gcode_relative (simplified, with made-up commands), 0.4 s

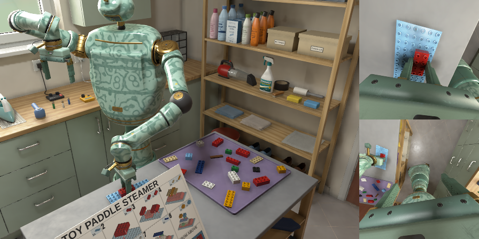R 401 -85 446, 0 0 -100, 0 -100 0, 110. L 482 223 25, -1 0 -100, -57 -82 0, 31. Base. Camera 1314 772 838, -83 -31 -45, -35 94 -1

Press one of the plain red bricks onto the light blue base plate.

T2 G91 G1 X-0.1 Y1.1 Z10.1 A0.1 B-0.1 C0.0 S40.6
